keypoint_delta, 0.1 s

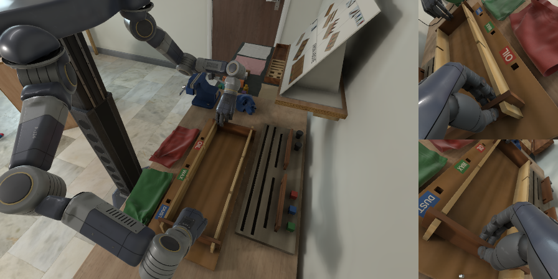R -56 639 217, 1 100 5, 35 -5 94, 4, tips 15 37 124, 23 56 125, 6 56 125, -10 43 55, -22 42 51. L 62 644 702, -2 100 -4, 35 5 93, 3, tips 14 -35 124, 23 -54 125, 5 -54 125, -10 -43 56, -22 -42 51. Base. Camera 720, 1 74 68, 100 -1 0

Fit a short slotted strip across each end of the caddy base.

R501500500501500504498501496t502519493i498489495m499490495r500500500l501499501 L499502501498499497502499505t499476490i497512495m500513493r500500500l501500500 B500500500
